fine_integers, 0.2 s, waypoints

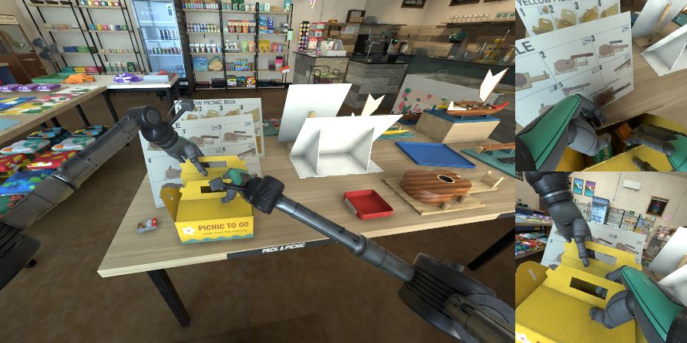R 565 25 137, 30 45 -84, 95 -2 32, 26, tips 16 24 125, 21 66 125, 4 64 125, -12 63 122, -28 65 110. L 628 82 181, -31 -50 -81, -93 1 35, 19, tips 15 -30 124, 21 -64 125, 4 -64 125, -12 -65 122, -28 -67 109. Base. Camera 122 -12 532, 80 -11 -59, -13 -99 1
56489,2477,13750,-20074,-21271,-8443,2577,1636,2436,12502,2115,6594,12535,392,6431,12499,-1231,6293,12202,-2808,6475,10964,62752,8195,18089,18618,-17002,1466,1925,1488,-2976,12428,2123,-6407,12536,427,-6396,12504,-1247,-6516,12170,-2771,-6734,10914,0,0,0

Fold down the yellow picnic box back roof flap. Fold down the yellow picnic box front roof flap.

56885,2425,11750,-20559,-21419,-7571,706,1636,3936,12102,2115,5894,12335,392,6231,12399,-1230,5951,12196,-2798,6141,10961,62745,8164,18122,18656,-16964,1570,1929,1493,-3050,12350,2127,-6413,12535,425,-6471,12495,-1242,-6455,12144,-2723,-6715,10908,4,22,2
